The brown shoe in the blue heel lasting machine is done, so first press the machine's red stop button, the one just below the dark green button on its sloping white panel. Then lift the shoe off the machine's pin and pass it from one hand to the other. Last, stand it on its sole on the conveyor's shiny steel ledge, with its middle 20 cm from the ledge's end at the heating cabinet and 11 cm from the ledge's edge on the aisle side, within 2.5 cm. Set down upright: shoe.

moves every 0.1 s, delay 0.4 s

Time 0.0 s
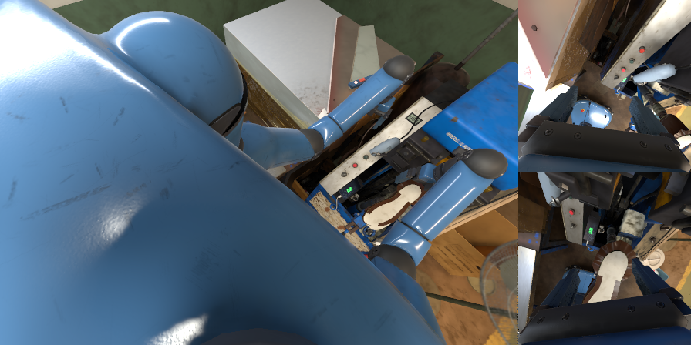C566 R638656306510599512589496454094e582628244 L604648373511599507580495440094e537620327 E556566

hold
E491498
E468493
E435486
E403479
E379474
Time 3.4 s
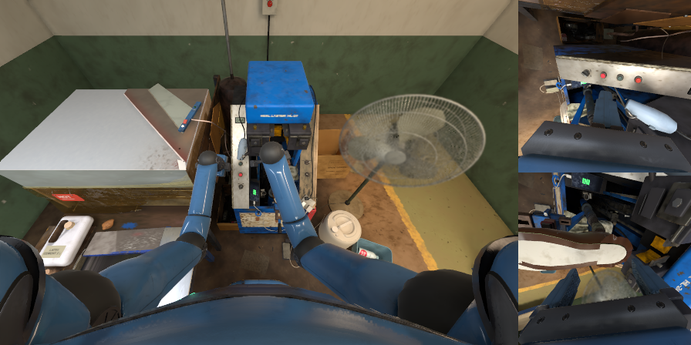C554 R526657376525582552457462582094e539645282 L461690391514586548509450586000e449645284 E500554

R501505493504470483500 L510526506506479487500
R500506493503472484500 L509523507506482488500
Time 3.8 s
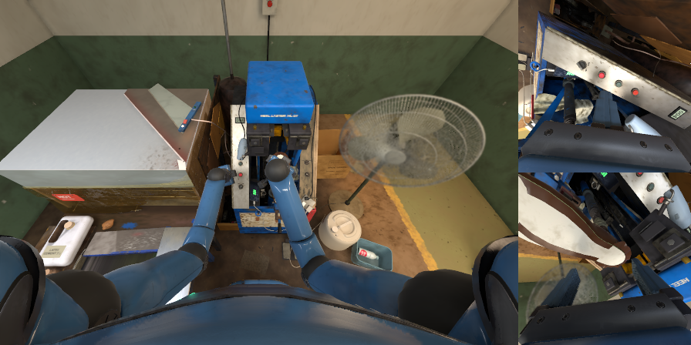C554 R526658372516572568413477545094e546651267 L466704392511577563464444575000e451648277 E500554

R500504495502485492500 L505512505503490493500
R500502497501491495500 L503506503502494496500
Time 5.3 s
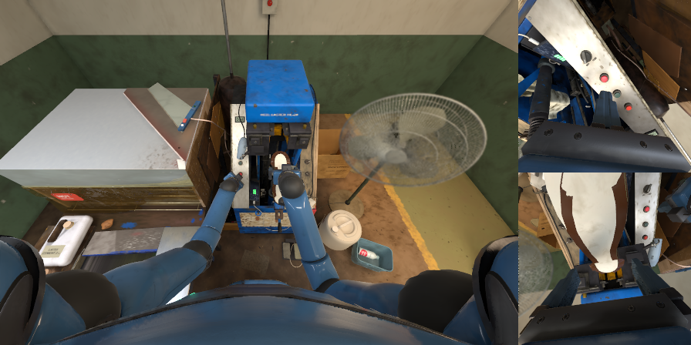C554 R526659368500566575400501500094e551653256 L470713396505569572433449554000e453647279 E500554

Re496518511 Le499521497
Re496518512 Le499521497
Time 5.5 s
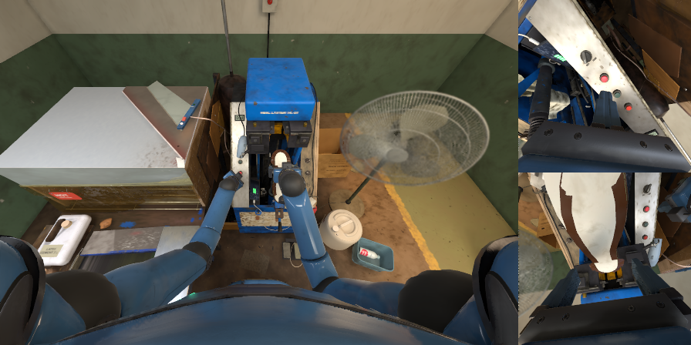C554 R526656368500566576400501500094e551653257 L470710396505569572433449554000e453648278 E500554

Re496517512 L500500500e500520498
Re496516511 Le500519499
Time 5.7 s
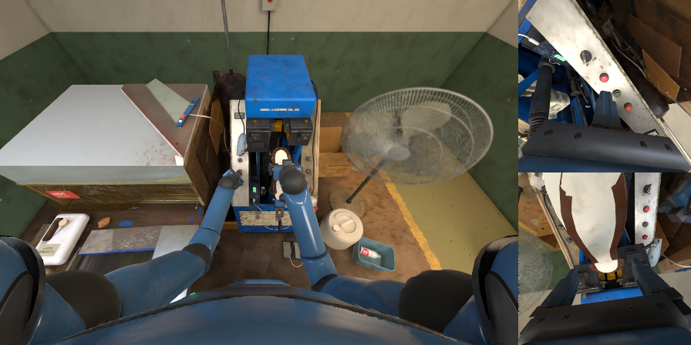C554 R526651368500566575400501500094e550653259 L471705396505569572433449554000e453648277 E500554

Re496514511 L500500500e500517499
R500500500e497511509 Le500514500
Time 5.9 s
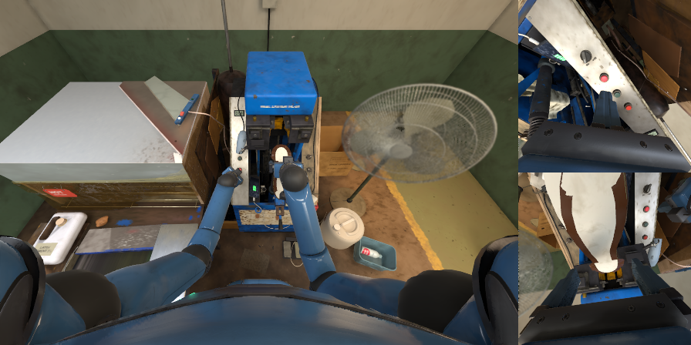C554 R526647368500566575400501500094e549652261 L470701396505569572433449554000e453648276 E500554

R500500500e498508507 Le500510500
Re498506504 L500500500
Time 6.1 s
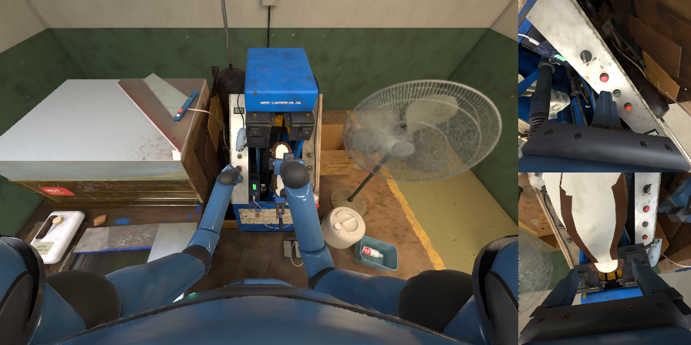C554 R526643368500566575400501500094e548652264 L471697396505569572433449554000e453649275 E500554

hold
hold
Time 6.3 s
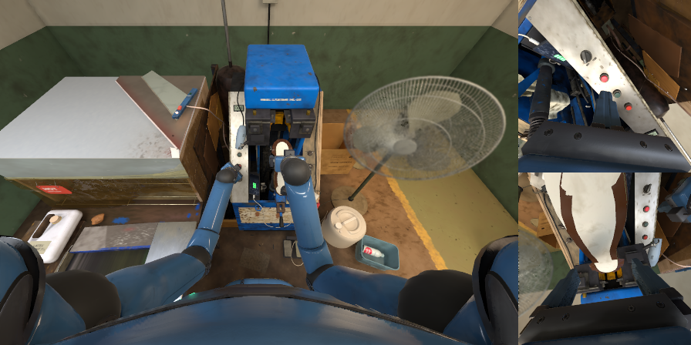C554 R526639368500566575400501500094e547651266 L471693396505569572433449554000e453649275 E500554

hold
hold
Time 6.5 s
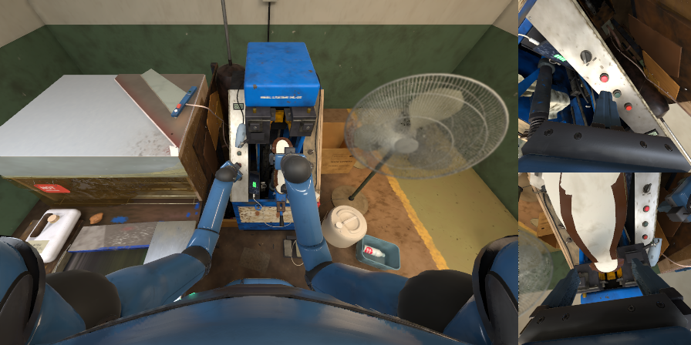C554 R526636368500566576400501500094e547651268 L471690396505569572433449554000e453649275 E500554

L501511511
L502522523
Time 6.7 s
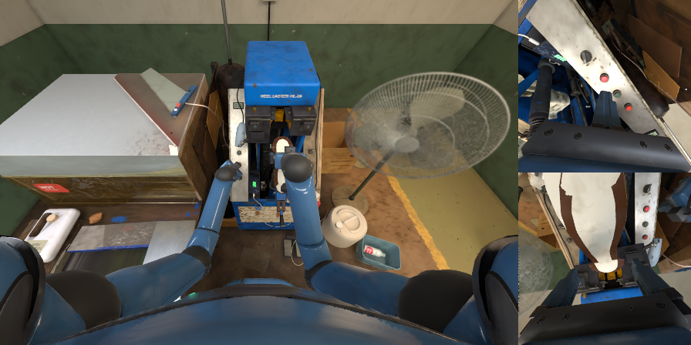C554 R526635368500566575400501500094e546651268 L471690396505569572433449554000e453649275 E500554

L503528529
L503529530
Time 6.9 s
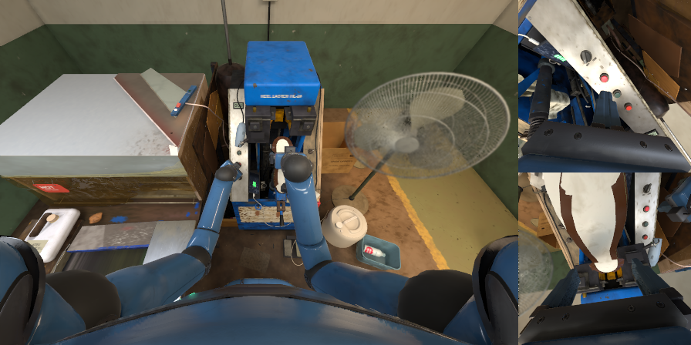C554 R526636368500566576400501500094e546651268 L471690396505569572433449554000e453649275 E500554

L502525525
L501519518
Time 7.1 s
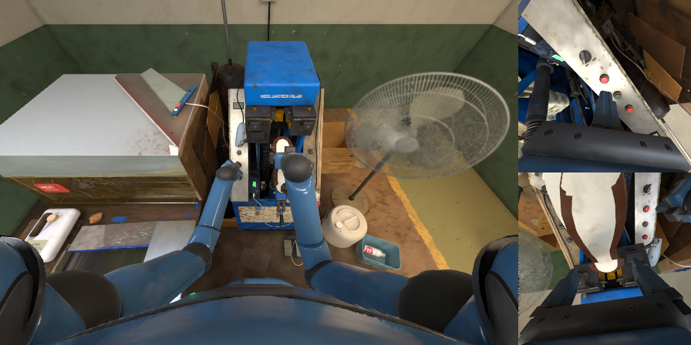C554 R526635368500566576400501500094e546651269 L471693400505569572433449554000e453648278 E500554

L500512511
L500507506
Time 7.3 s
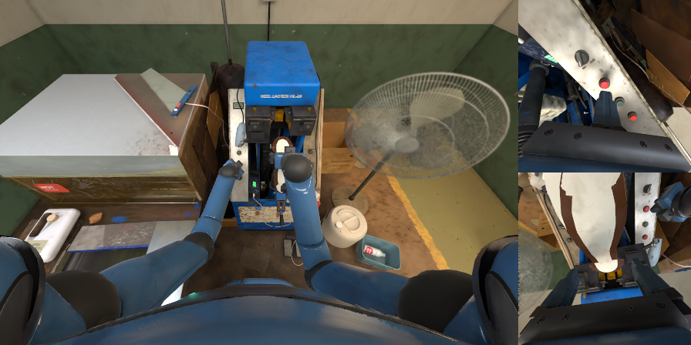C554 R526636368500566575400501500094e546651268 L472700406505569572433449554000e454645284 E500554

L500505503
L500504503
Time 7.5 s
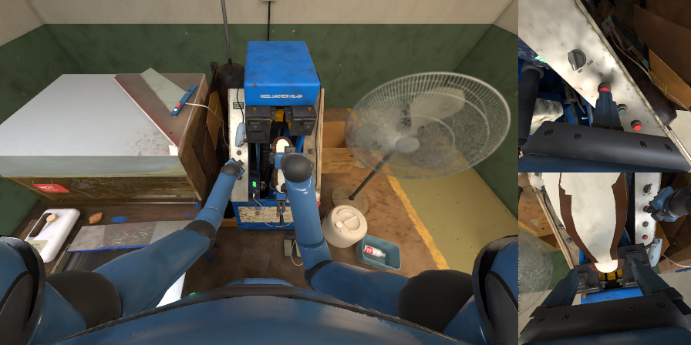C554 R526636368500566575400501500094e546651268 L472705411505569572433449554000e455640292 E500554

L500505503
R500501501 L500505504
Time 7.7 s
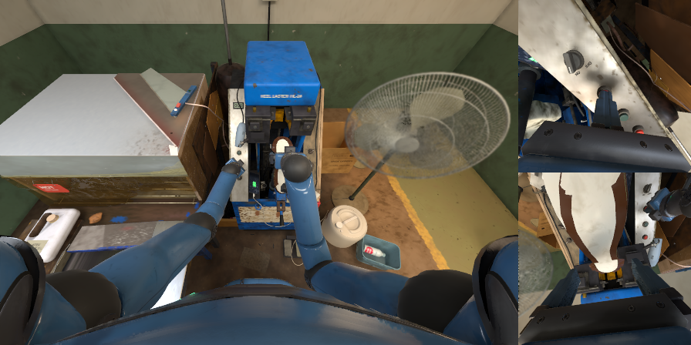C554 R526636368500566575400501500094e546651268 L472707413505569572433449554000e456637297 E500554

hold
hold
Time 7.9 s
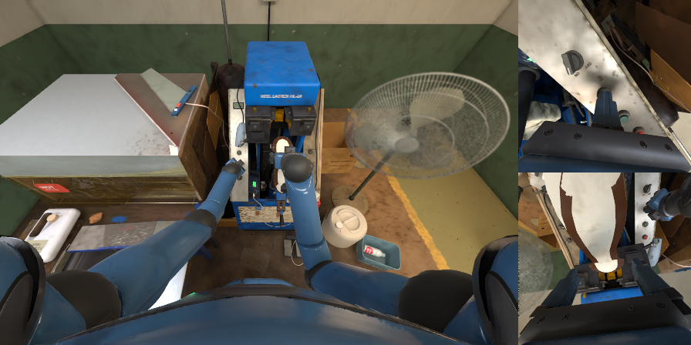C554 R526635368500566576400501500094e546651269 L472708414505569572433449554000e456636300 E500554

hold
R500506507498500500500 L500496495
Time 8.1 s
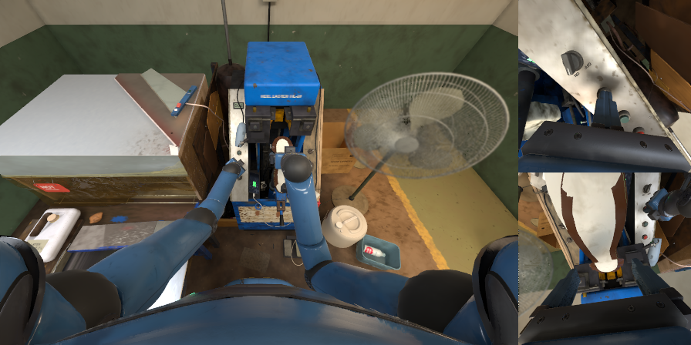C554 R526635369500565576400501500094e546651269 L472708415505569572433449554000e456635301 E500554

R500512512497500500500 L500485486
R501515515497500500500 L500475478
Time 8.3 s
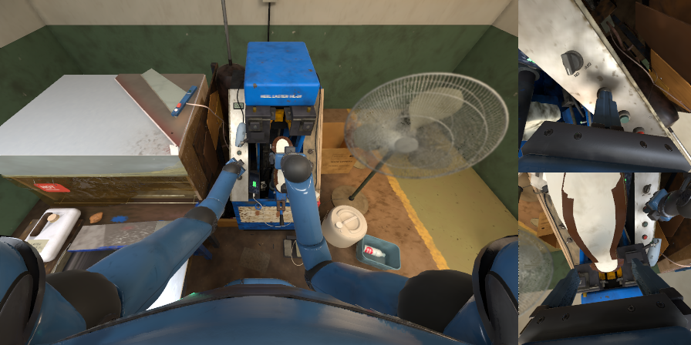C554 R526635369500565576400501500094e546651270 L472708416505569572433449554000e457634302 E500554

R501517514496500500500 L500469472
R500515512497500500500 L500468470
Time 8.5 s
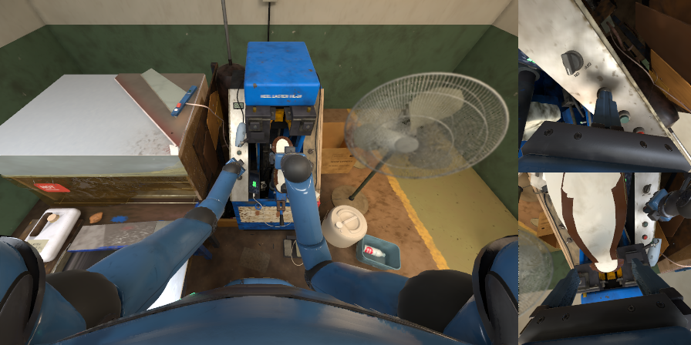C554 R526636369500566575400501500094e546651269 L472708415505569572433449554000e456635302 E500554

R500513512498500500500 L500470473
R500513512 L501475477
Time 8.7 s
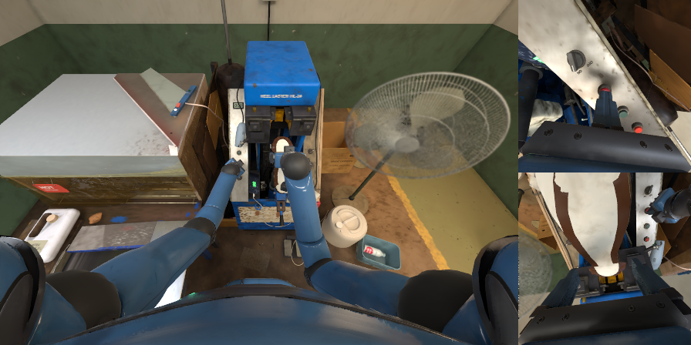C554 R526639371500568574400501500094e546650269 L472703410505570572433449554000e456639294 E500554

R500512511 L500480482
R500506507 L500489490
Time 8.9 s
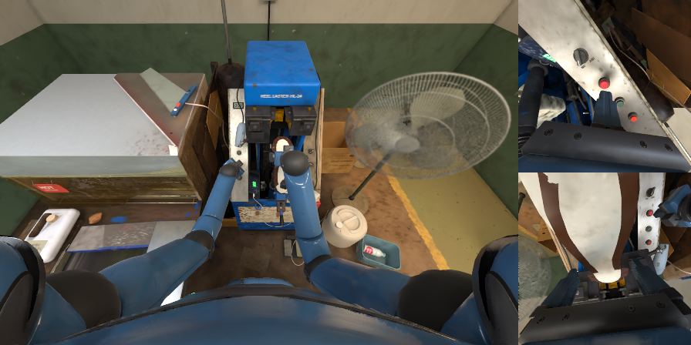C554 R526643375500570571400501500094e546650271 L472697404505570572433449554000e454644285 E500554

L500496497
hold
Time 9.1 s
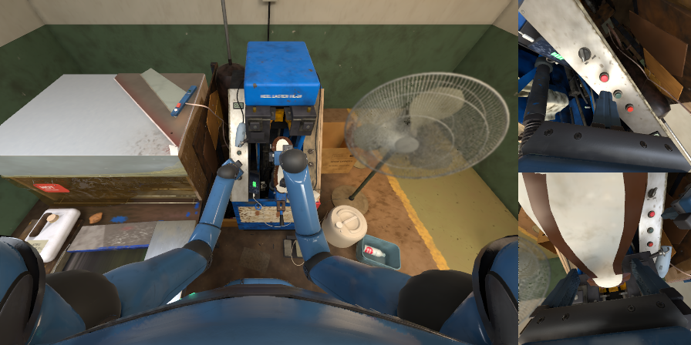C554 R526646378500571571400501500094e546649274 L472690399505569572433449554000e454647279 E500554

R500500499500500500460
R500500499500500500460
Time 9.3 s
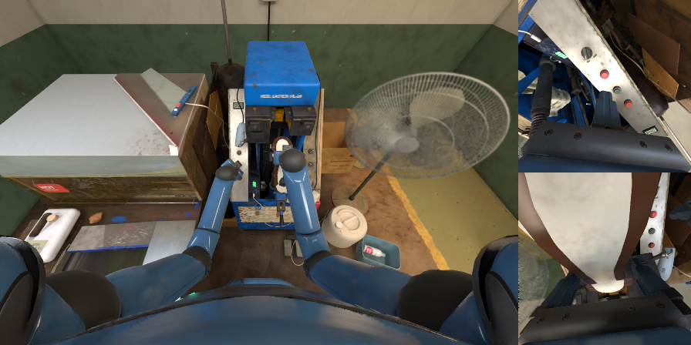C554 R526648380500571570400501500094e546649274 L472686394505569572433449554000e453649274 E500554

R500500500500500500460
hold
R500500500500500500460
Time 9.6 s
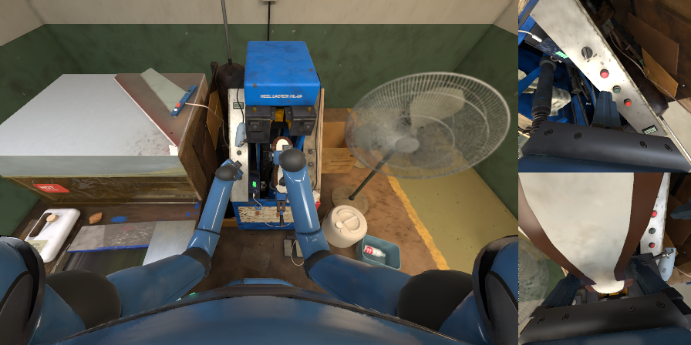C554 R526648380500571571400501500094e546649274 L472686394505569572433449554000e453649274 E500554

R500499499500500500460
R500499499500500500490
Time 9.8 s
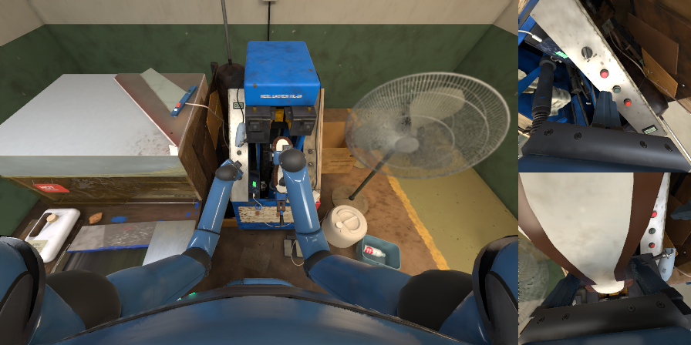C554 R526648380500571571400501500094e546649274 L472686394505569572433449554000e453649274 E500554

R500499499500500500490
R500499499500500500490
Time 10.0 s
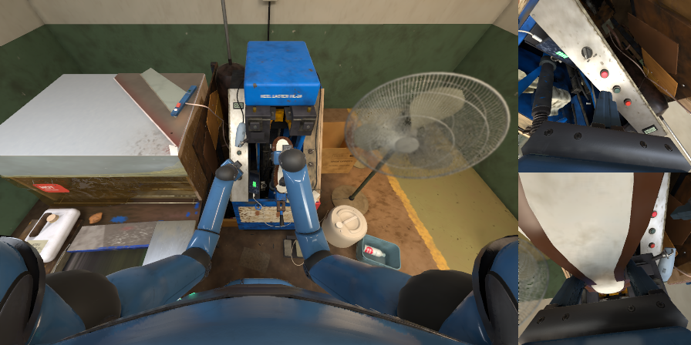C554 R526648380500571570400501500068e546649274 L472686394505569572433449554000e453649274 E500554

hold
hold
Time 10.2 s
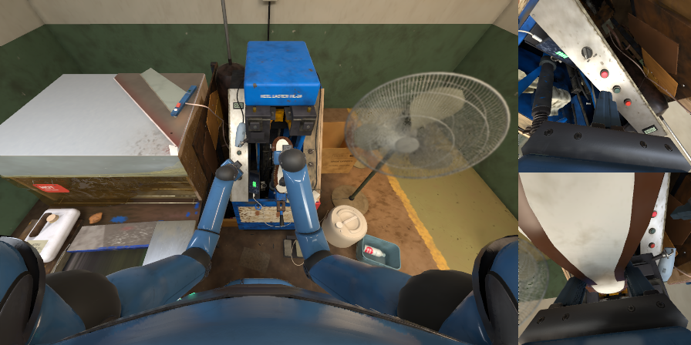C554 R526648380500571570400501500067e546649274 L472686394505569572433449554000e453649274 E500554

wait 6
R500498498
hold
hold
R500489496 L499496495499499496540
R500478494 L497492490497497491540
R499470493 L495489486496495487540
R498467492500500502500 L495486484495495485540
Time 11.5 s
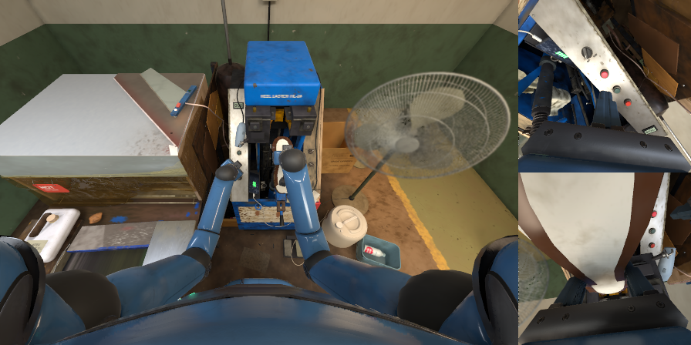C554 R526648380500571570400501500067e546649273 L472686394505569572433449554000e453649274 E500554

R496474492499500506500 L494486483495495484540
R493485492498500511500 L495486483495495483540
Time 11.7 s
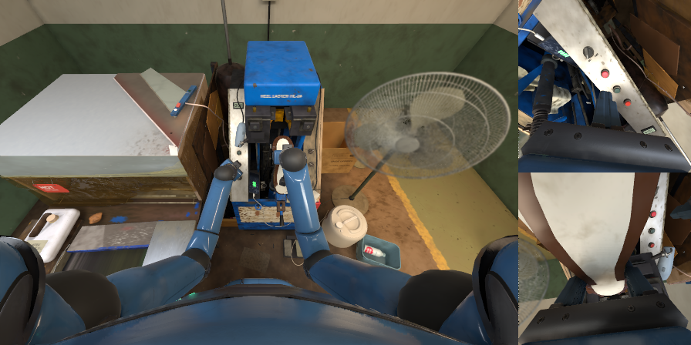C554 R526646379500571570400501500066e546649274 L471685393507570571430453554000e452649273 E500554

R490495493498500515500 L495486484494495483540
R489499493497500518500 L495486483494495484540
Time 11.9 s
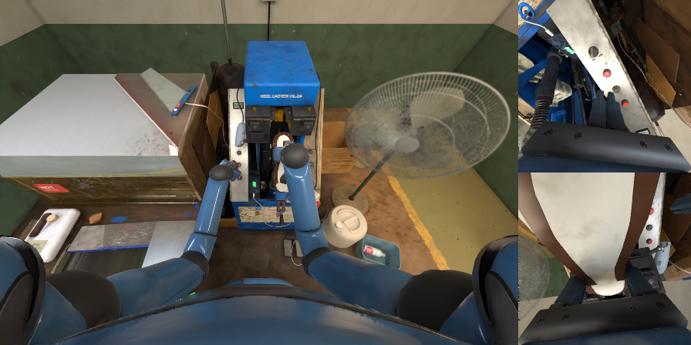C554 R526639377500571570400500500066e545648276 L470683390512571569423463552013e451650271 E500554

R489501492496499518500 L496485483495494484530
R489500492496499518500 L497485483495494483500
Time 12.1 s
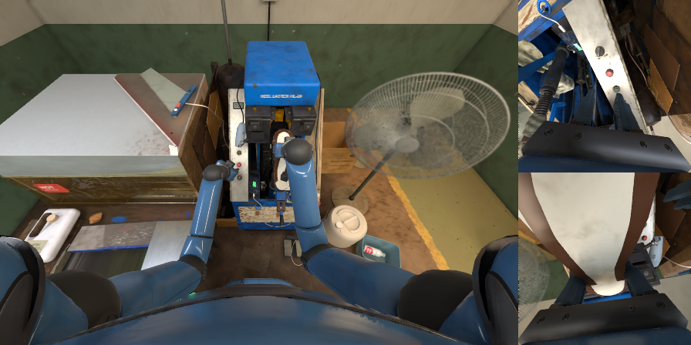C554 R525635376496572569400494500066e545647279 L469680386519572567417475550042e450651269 E500554

R488500492497500519500 L498485483494495483500
R488500492497500519500 L498485484494495483500
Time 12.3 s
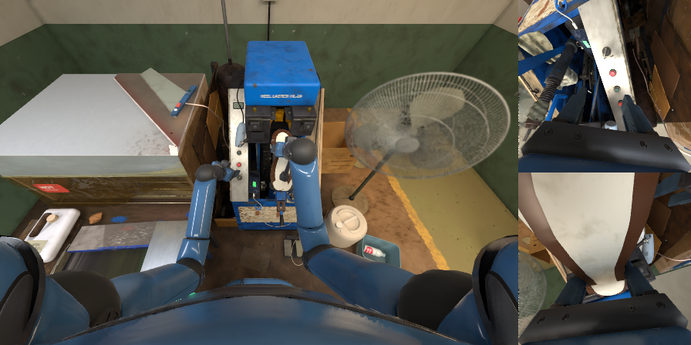C554 R522634374487572568402482500066e545647279 L468676382525572564413488548071e449651267 E500554

R489500492496499518500 L499485484495495484500
R489500493496499518500 L500485483495495484500
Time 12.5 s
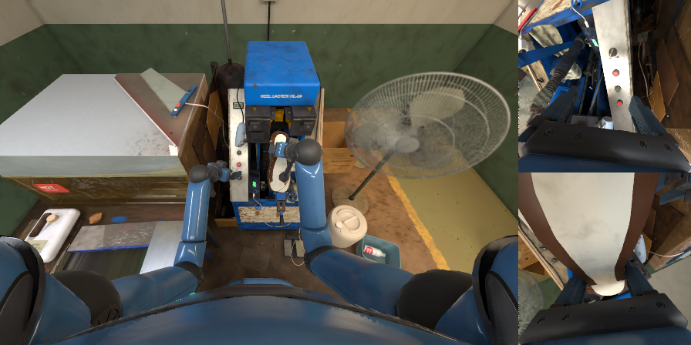C554 R520635373476572565405468500066e547648278 L467673379531571563410501544094e447652265 E500554

R489500493497500519500 L500484484495494483500
R489500492497500519500 L501485484495494483500
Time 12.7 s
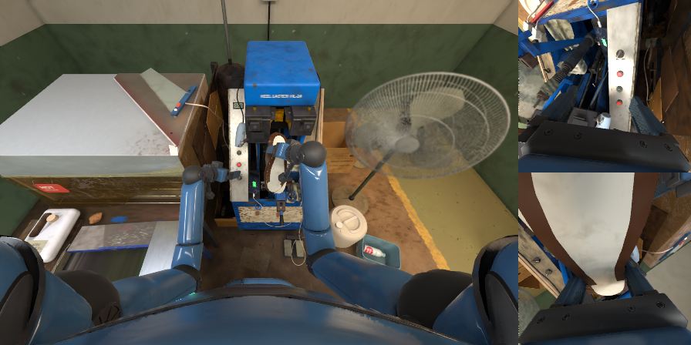C554 R517636371463568563413451501066e549649275 L466669374540569561410518539094e446652262 E500554

R489499492496500519500 L502484483495495484500
R489498492496499518500 L502484483494495484500
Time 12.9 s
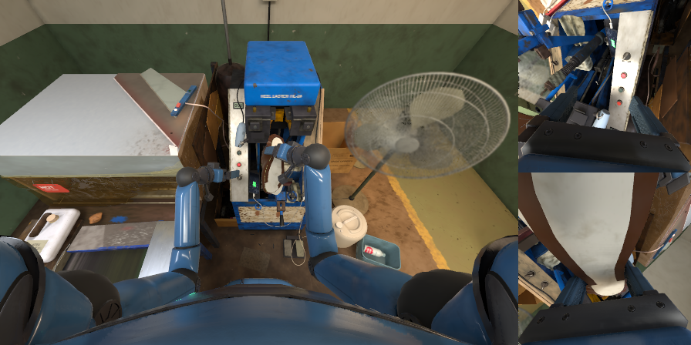C554 R515636370456565561418443502066e550649274 L466666371544566560411528535094e446653261 E500554

R490498493497499518500 L503484484494495483500
R490499493497500519500 L504484484495495483500
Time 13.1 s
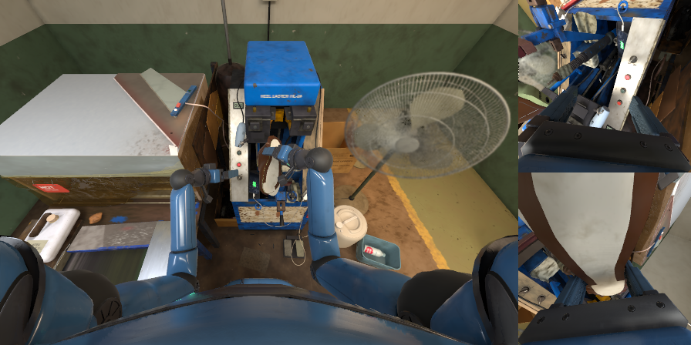C554 R512636368447560560427431504066e551650271 L466663368550563560414541530094e446653258 E500554

R489499492496500519500 L505484484495495484500
R490498492496499519500 L505484484495495484500
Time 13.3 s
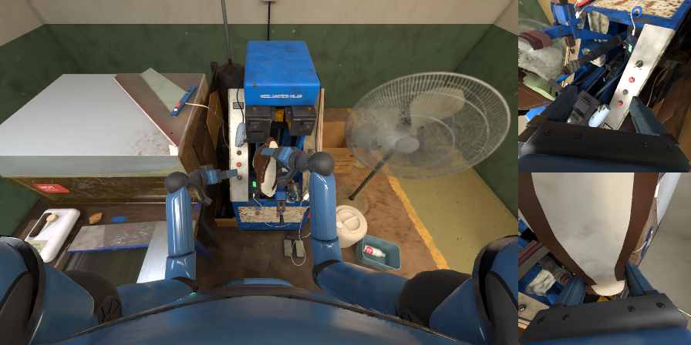C554 R509636367438553558438422506066e552651268 L467660364555559559418552524094e445653256 E500554

R491498493496499519500 L506484484495495483500
R491498493497500518500 L507484484495494483500
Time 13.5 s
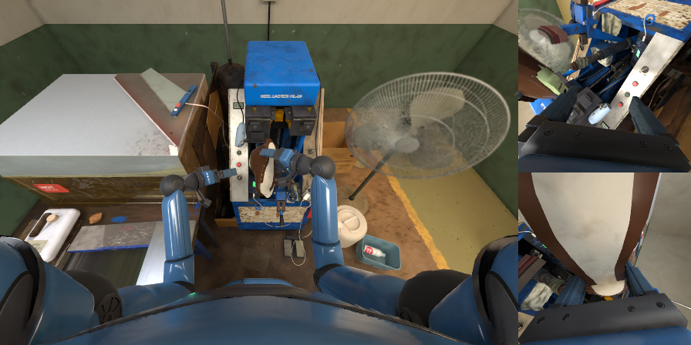C554 R507636365431545557449414507066e553652266 L468656361560554559425564518094e446654253 E500554

R491499493497500517500 L508483484495494484500
R492498493497499516500 L508483484495495484500
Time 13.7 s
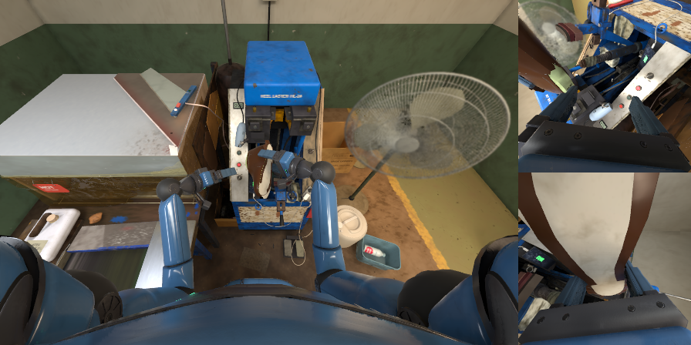C554 R505636364425537555462408510066e554652262 L469653357564548560433573513094e446654250 E500554

R494498495497499513500 L508483484495495483500
R495499496498500510500 L508484485495495483500
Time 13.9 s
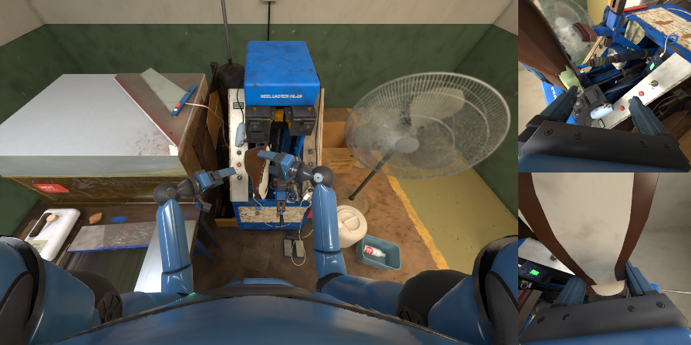C554 R503636363420527554476404513066e554653259 L470649354567542561443582507094e447654247 E500554

R497499497499500506500 L509484485495495483500
L509484484495495484500
